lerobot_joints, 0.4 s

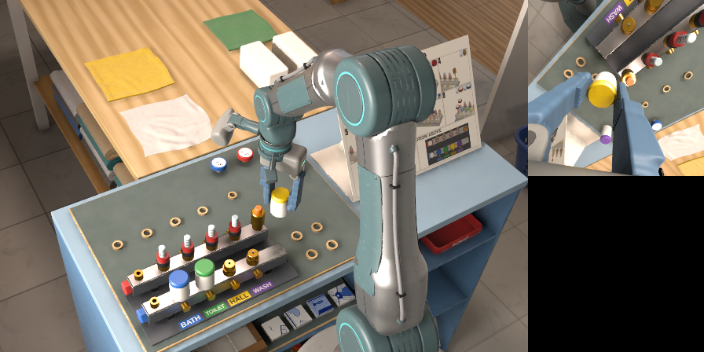R joints 8 14 121 -1 44 49, 458 -59 153, 0 -1 -100, 83 56 -1, 39. Torso joints 214. Base. Camera -330 502 1172, 59 -40 -70, -52 -85 5
{"j1.pos": 7.7, "j2.pos": 14.5, "j3.pos": 121.2, "j4.pos": -0.5, "j5.pos": 44.3, "j6.pos": 48.7, "grip.pos": 43, "t1.pos": 213.5, "forward.pos": 0.0, "left.pos": 0.0, "turn_left.pos": 0.0}

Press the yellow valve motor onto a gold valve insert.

{"j1.pos": -6.3, "j2.pos": 10.8, "j3.pos": 126.7, "j4.pos": 0.3, "j5.pos": 42.8, "j6.pos": 62.0, "grip.pos": 38, "t1.pos": 213.5, "forward.pos": 0.2, "left.pos": 0.1, "turn_left.pos": 0.0}
